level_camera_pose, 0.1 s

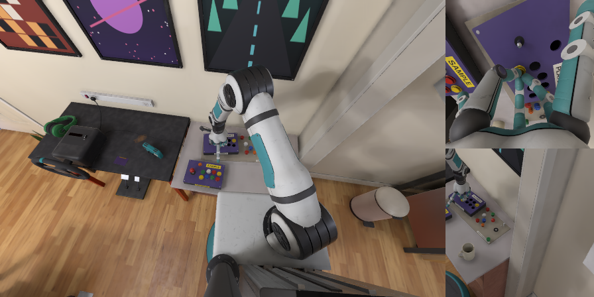R -22 901 529, 0 100 0, 96 0 29, 5, tips 0 -8 144, 109 -36 132, 7 9 145, -7 9 145, -112 -36 130. Camera 970, 0 87 49, 100 0 0
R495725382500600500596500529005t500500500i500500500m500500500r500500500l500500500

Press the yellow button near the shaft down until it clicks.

R495727382500600500596500529000t500504498i502500498m497497498r503496498l502500501
